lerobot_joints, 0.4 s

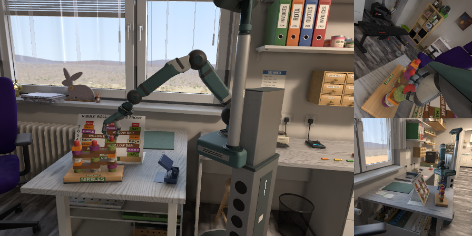R joints -49 31 98 15 0, 453 479 969, 0 0 -100, 65 76 0, 16, tips 14 31 124, 24 62 125, 5 62 125. Torso joints 613. Base. Camera -547 1021 1341, 69 -69 -23, -70 -71 4
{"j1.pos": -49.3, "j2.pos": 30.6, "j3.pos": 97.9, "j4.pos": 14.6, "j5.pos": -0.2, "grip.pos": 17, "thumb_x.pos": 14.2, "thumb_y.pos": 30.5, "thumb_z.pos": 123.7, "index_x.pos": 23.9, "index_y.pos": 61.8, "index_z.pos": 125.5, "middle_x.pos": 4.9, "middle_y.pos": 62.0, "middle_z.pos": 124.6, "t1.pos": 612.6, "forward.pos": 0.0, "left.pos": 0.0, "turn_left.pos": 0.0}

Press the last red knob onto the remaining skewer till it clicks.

{"j1.pos": -49.3, "j2.pos": 31.4, "j3.pos": 98.6, "j4.pos": 12.5, "j5.pos": 1.1, "grip.pos": 2, "thumb_x.pos": 19.0, "thumb_y.pos": 63.6, "thumb_z.pos": 109.7, "index_x.pos": 20.9, "index_y.pos": 43.1, "index_z.pos": 118.3, "middle_x.pos": 5.6, "middle_y.pos": 46.8, "middle_z.pos": 117.5, "t1.pos": 612.6, "forward.pos": 0.3, "left.pos": 0.0, "turn_left.pos": 0.0}
